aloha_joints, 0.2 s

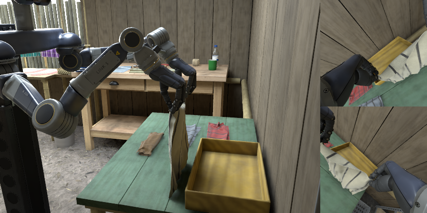R joints 19 77 -40 71 44 -93 18, 640 -135 319, -1 6 -100, 98 20 0, 0, tips 17 43 124, 26 52 126, 3 46 125, -13 47 122, -28 49 110. L joints 25 96 -77 72 68 -75 44, 638 90 303, 0 -5 -100, -100 9 0, 0, tips 15 -39 125, 22 -53 126, 4 -50 125, -12 -47 122, -28 -49 110. Torso joints 570. Base. Camera 816 -923 580, -25 92 -30, 97 26 -2
[0.436, 1.672, -1.336, 1.258, 1.187, -1.315, 0.769, 0.00, 0.015, -0.039, 0.125, 0.022, -0.053, 0.126, 0.004, -0.050, 0.125, -0.012, -0.047, 0.122, -0.028, -0.049, 0.110, 0.335, 1.339, -0.690, 1.243, 0.761, -1.626, 0.310, 0.00, 0.017, 0.043, 0.124, 0.026, 0.052, 0.126, 0.003, 0.046, 0.125, -0.013, 0.047, 0.122, -0.028, 0.049, 0.110, 0.570, 0.000, 0.000, 0.000]

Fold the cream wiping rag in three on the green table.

[0.461, 1.648, -1.348, 1.318, 1.164, -1.309, 0.805, 0.00, 0.018, -0.066, 0.113, 0.019, -0.036, 0.119, 0.005, -0.044, 0.122, -0.012, -0.046, 0.122, -0.028, -0.050, 0.109, 0.356, 1.296, -0.703, 1.303, 0.753, -1.628, 0.329, 0.01, 0.018, 0.068, 0.112, 0.019, 0.034, 0.118, 0.005, 0.039, 0.121, -0.013, 0.047, 0.122, -0.028, 0.049, 0.110, 0.570, 0.000, 0.000, 0.000]
